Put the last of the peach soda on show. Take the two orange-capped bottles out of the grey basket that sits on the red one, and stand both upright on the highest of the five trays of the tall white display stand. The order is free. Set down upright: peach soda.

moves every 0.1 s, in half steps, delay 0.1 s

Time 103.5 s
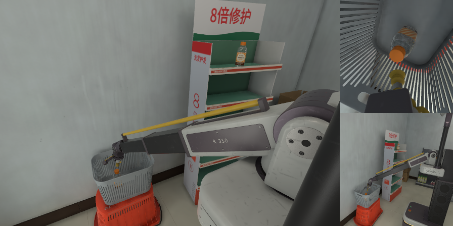C525 R414709487479595522583529453040e439650461

R497514501
R495528502500500500460
R492544505
R488548509500498500500
R488544510
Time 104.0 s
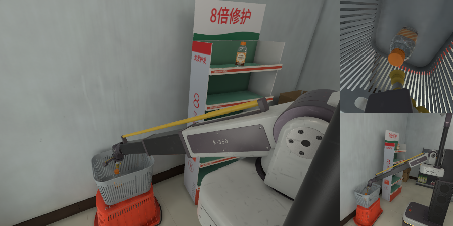C525 R412715487479595522583529453000e437657462

R488534509
R491526507
R493520508
R493518508
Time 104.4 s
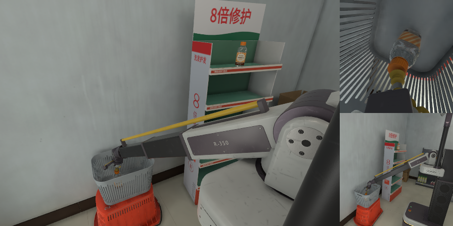C525 R410722489479595521584529454000e435663464

R493514506
R497510503
hold
hold
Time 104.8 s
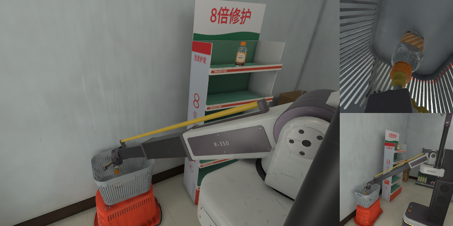C525 R409724490479595521584529454000e434664465

hold
R502492501
R504480500
R511456498501502503500
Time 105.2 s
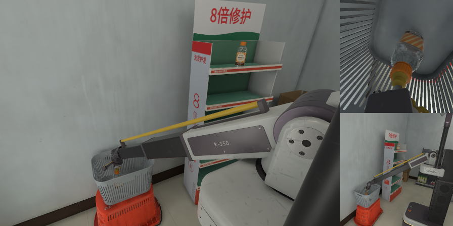C525 R409723490479596521584528454000e435663465

R521436495
R534416493501502503500
R545406493503502503500
R558396494503504503500
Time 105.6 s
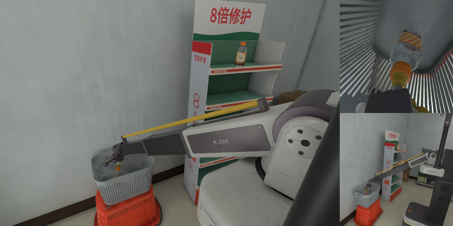C525 R414710489479595521583529453000e441649463

R564396494503506503500
R568396495503506503500
R572398495503508503500
R576402496503508503500
